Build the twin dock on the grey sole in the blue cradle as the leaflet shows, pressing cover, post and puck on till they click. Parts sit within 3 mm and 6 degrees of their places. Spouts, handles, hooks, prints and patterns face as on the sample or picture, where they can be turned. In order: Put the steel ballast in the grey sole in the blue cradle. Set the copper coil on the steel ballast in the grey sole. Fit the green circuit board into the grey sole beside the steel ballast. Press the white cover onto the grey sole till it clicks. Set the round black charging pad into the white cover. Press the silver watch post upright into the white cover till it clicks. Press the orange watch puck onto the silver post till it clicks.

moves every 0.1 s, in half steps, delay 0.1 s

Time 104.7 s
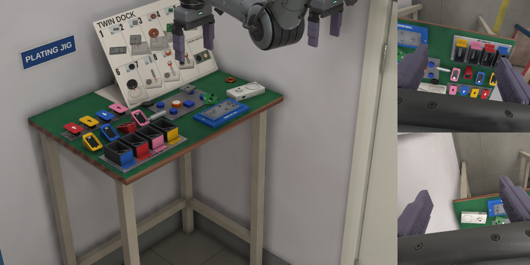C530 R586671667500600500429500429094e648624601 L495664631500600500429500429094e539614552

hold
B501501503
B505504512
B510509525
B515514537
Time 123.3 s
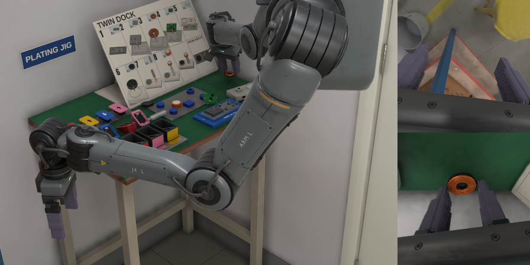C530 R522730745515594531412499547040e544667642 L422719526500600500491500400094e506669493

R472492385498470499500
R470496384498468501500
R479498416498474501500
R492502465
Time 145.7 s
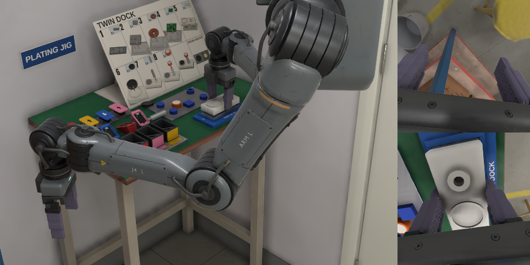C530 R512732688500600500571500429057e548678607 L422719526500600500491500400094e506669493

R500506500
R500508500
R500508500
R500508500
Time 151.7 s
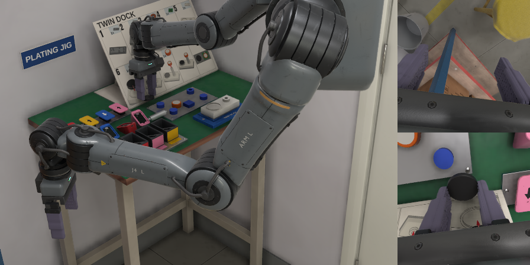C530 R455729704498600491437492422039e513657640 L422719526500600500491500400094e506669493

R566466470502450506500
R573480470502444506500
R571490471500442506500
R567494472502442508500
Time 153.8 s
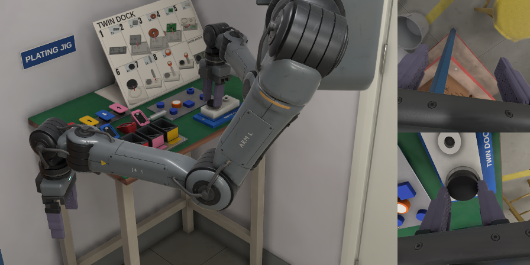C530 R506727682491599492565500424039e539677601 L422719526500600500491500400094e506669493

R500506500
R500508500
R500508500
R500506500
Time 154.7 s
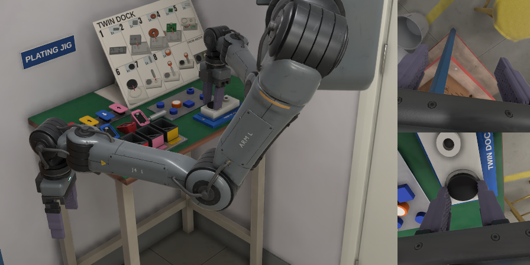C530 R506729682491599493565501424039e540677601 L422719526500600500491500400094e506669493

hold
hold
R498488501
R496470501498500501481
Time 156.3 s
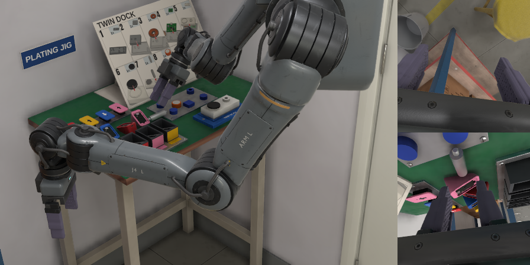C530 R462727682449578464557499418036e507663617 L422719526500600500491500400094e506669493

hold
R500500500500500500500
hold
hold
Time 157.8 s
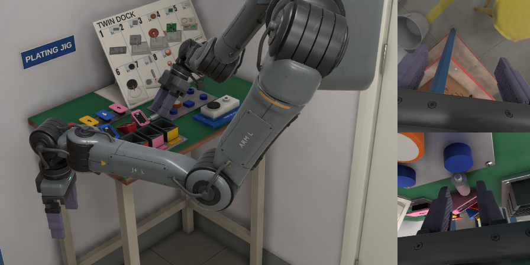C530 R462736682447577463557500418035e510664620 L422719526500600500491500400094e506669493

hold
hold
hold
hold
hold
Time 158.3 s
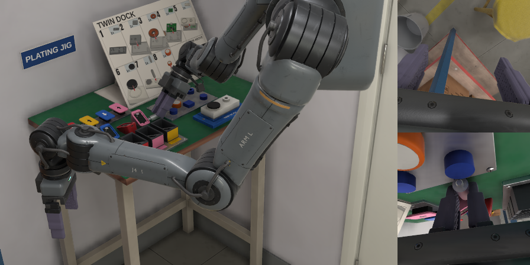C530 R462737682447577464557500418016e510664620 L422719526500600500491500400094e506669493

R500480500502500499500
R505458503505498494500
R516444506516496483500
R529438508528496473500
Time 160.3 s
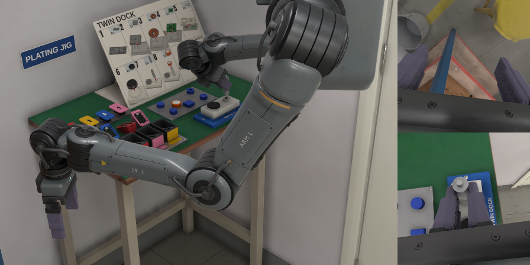C530 R517719692548572551573499432016e577663645 L422719526500600500491500400094e506668493

hold
hold
hold
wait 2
R498500499
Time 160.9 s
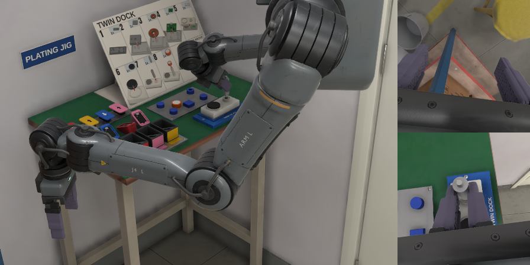C530 R517719693548572551573499432016e577662645 L422719526500600500491500400094e506668493

hold
hold
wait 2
R500502500
R500504500
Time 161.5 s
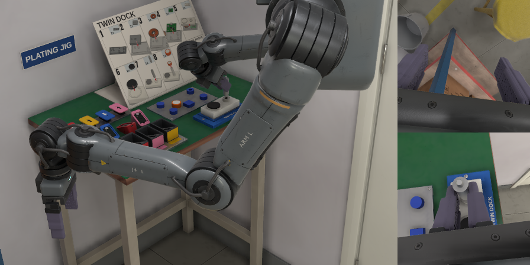C530 R517719692548572551573499432016e577663645 L422719526500600500491500400094e506668493

R500506500
R500508500
R500508500
R500508500
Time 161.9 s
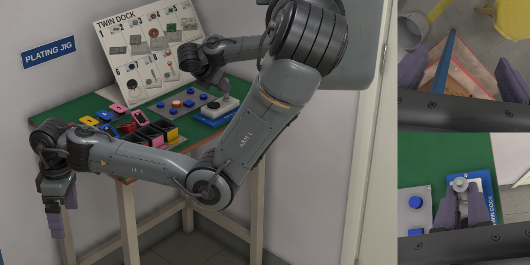C530 R517721692548572551573499432016e577662645 L422719526500600500491500400094e506668493

R500508500
R500508500
R499508498
R501510498
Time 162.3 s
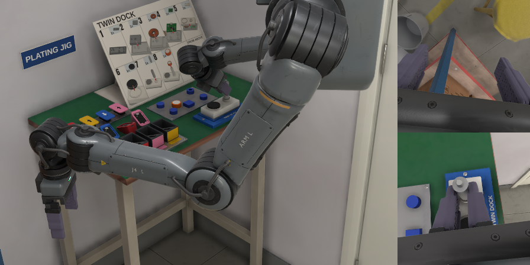C530 R517722692548571551573499432016e576662645 L422719526500600500491500400094e506668493

R501514496499500502500
R502516493
R503520491
hold
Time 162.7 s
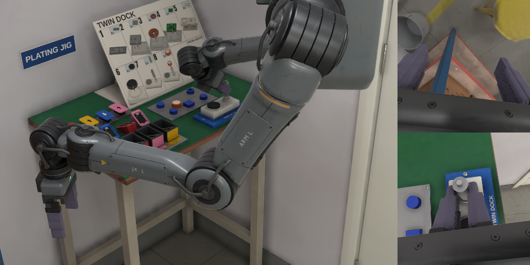C530 R517723692548571551573500432016e576662646 L422719526500600500491500400094e506668493

hold
hold
R501508496496500501500
R500502500498500501515
R500500500
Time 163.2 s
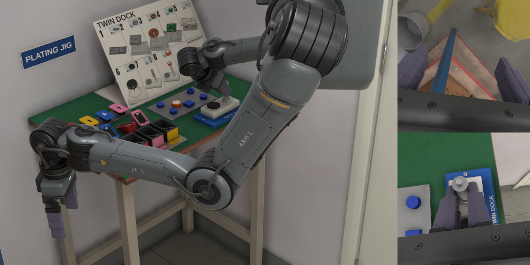C530 R517723692548571551573500432016e576662646 L422719526500600500491500400094e506669493

hold
hold
R500496500
R500476500
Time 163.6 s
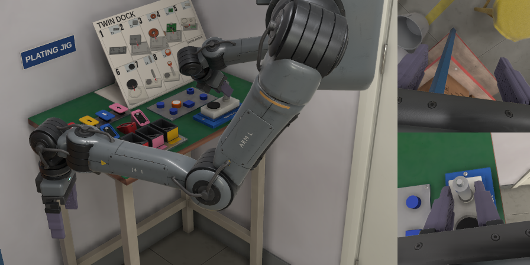C530 R517723692548571551573500432031e576662646 L422719526500600500491500400094e506669493

R500452500500500500517
R492426502497502503500
R477414507495504510500
R440444516487508520500
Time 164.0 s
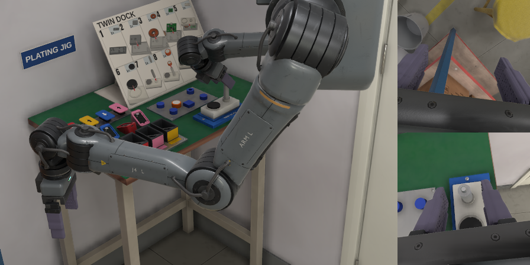C530 R516710693547573549573500431048e576664643 L422719526500600500491500400094e506668493

R409482523478512532500
R397508524473514537500
R399526524472516540500
R406544521470518538500
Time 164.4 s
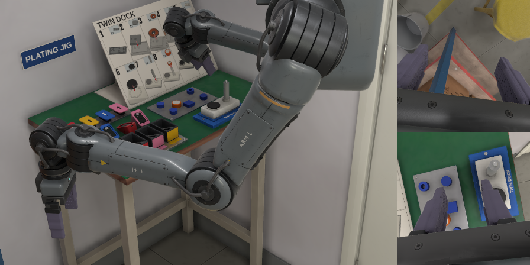C530 R496707698530590531565505424048e554671636 L422719526500600500491500400094e506668493

R415558517470518538500
R432574510472516533500
R454584505475514528500
R473572502483510520500
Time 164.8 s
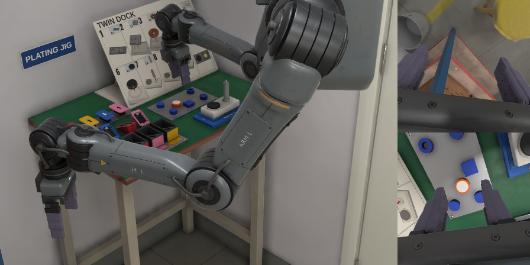C530 R480718701510599509554502416048e538671631 L422719526500600500491500400094e506668493

R489552499491504511500
R498528499
hold
hold
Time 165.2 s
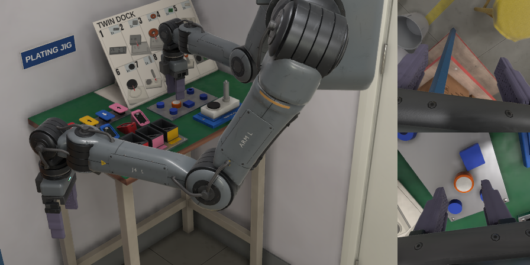C530 R477730701500600500551500414048e533670630 L422719526500600500491500400094e506668493

hold
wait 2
R502502501
hold
hold
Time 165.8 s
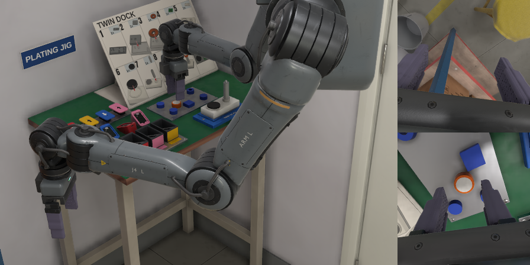C530 R477730701500600500551500414048e533670630 L422719526500600500491500400094e506668493

hold
R498516501500502500500
R498534499
R499538498
R500532500500500500460
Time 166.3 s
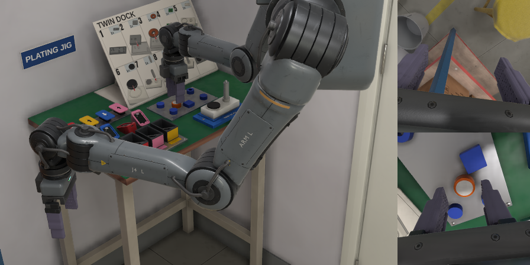C530 R477735701500600500550500413048e533670631 L422719526500600500491500400094e506668493

R500520500500500500460
R500508500500500500460
hold
R500500500500500500460
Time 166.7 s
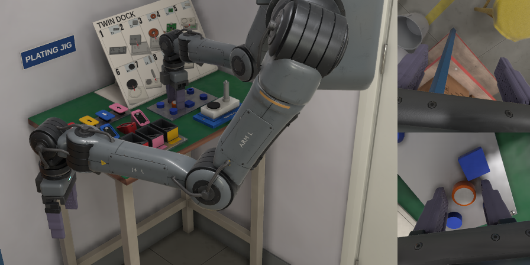C530 R477739701500600500550500413038e533670631 L422719526500600500491500400094e506668493

R500498500500500500469
hold
R500500500
hold
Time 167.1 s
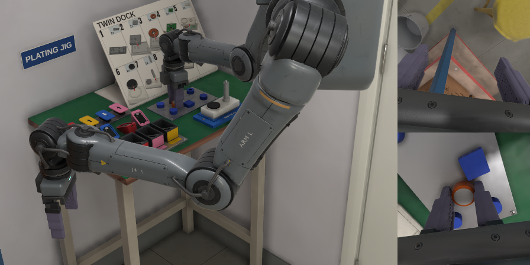C530 R477739701500600500550500413030e533670631 L422719526500600500491500400094e506668493

hold
hold
R500480500
R502456499500504500500
R506432500500510500500
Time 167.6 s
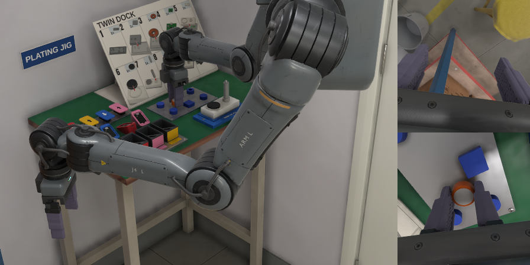C530 R477734701500600500549500413030e533670630 L422719526500600500491500400094e506668493

R514416498500516500500
R531410493499522498500
R551414489499526498500
R573432485499528498500
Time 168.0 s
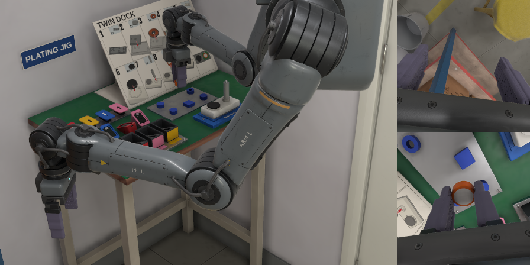C530 R484714699500600501534501406030e535672626 L422719526500600500491500400094e506668493

R589452482499530496500
R598470479499530496500
R601484481499530498500e552516466
R597498482499524498500
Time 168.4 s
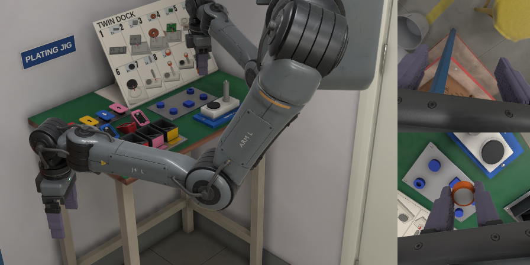C530 R504706695501600500512500401030e545676618 L422719526500600500491500400094e506669493

R587508483499518498500
R555520488499512498500
R524530495
R506520500
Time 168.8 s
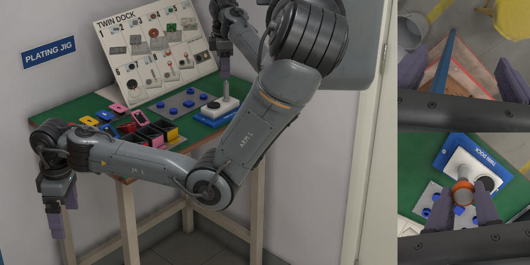C530 R517711692502600500503500400030e551678612 L422719526500600500491500400094e506669493

hold
hold
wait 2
R498502501
R498506501
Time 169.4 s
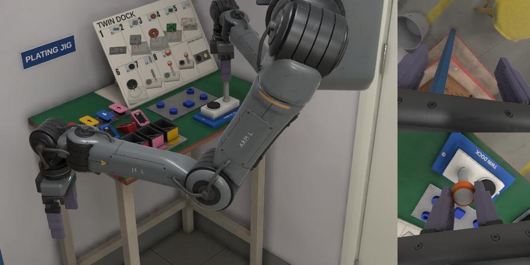C530 R517711693502600500503500400030e551678612 L422719526500600500491500400094e506669493

R500508500
R500510500
R500512500
R500512500
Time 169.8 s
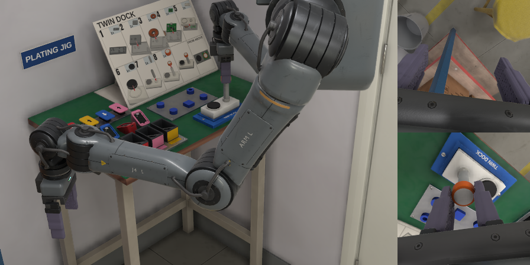C530 R517714693502600500503500400030e551678612 L422719526500600500491500400094e506669493

R501512498
R501510498
R503514495
R503518495
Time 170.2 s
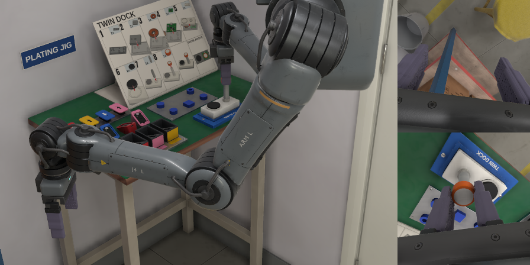C530 R517715693502600500503500400030e551678611 L422719526500600500491500400094e506668493

R502518493
R502518493498502501500
hold
hold
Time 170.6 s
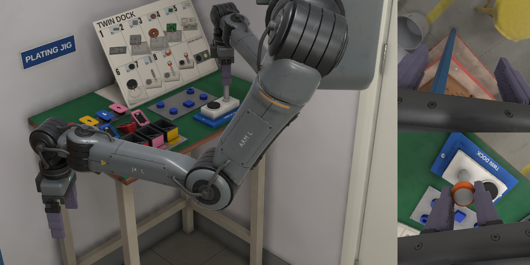C530 R517715693502600500502500400030e551678611 L422719526500600500491500400094e506669493

R501508498
R500502500500500500515
R500500500
hold
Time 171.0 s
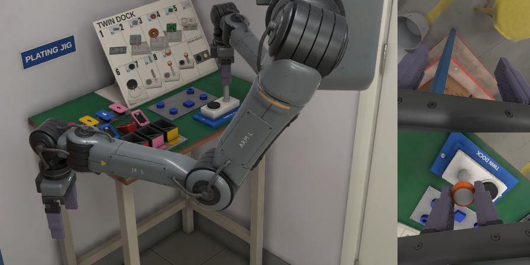C530 R517715693502600500502500400031e551678611 L422719526500600500491500400094e506669493

hold
hold
hold
R500496500500500500540
R500478500500500500540
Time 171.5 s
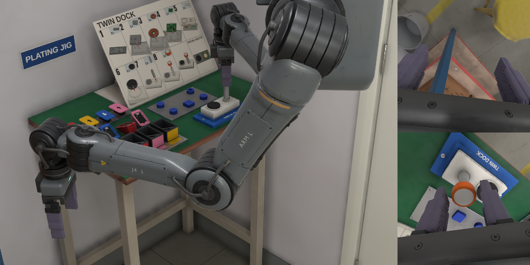C530 R517715693502600500502500400052e551678611 L422719526500600500491500400094e506669493

R501456502502500501535
R499434504512500505500
R497422505519500507500
R497440503516500506500
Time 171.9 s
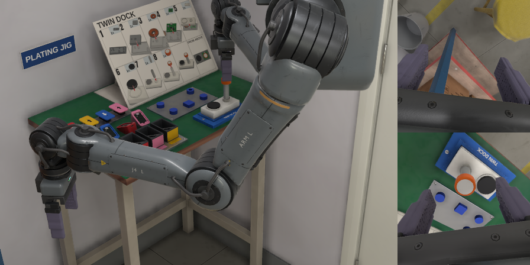C530 R517703694499600506502506400085e551678611 L422719526500600500491500400094e506669493

R499464502512500505500
R501484502
R500496500
hold
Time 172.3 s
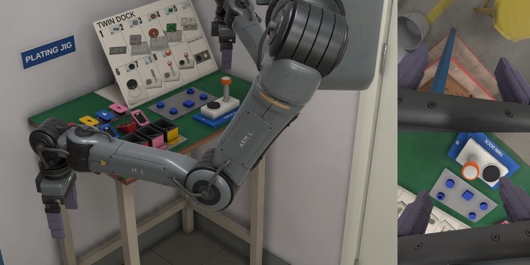C530 R517696694496599514502514401094e551678610 L422719526500600500491500400094e506669493

hold
hold
hold
hold
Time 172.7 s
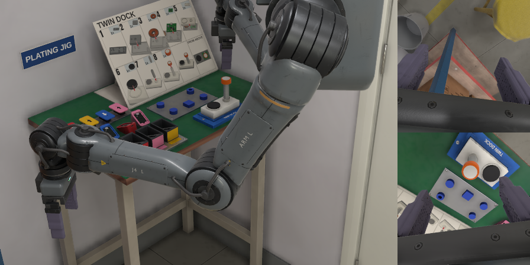C530 R517696694496599514502514401094e551678610 L422719526500600500491500400094e506669493

hold
hold
hold
hold
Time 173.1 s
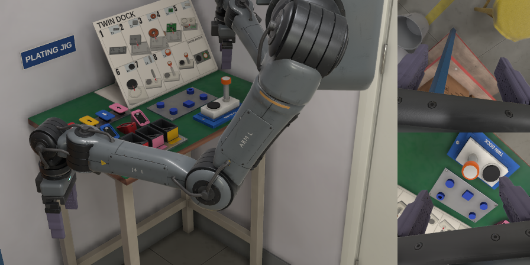C530 R517696694496599514502514401094e551678610 L422719526500600500491500400094e506669493

done
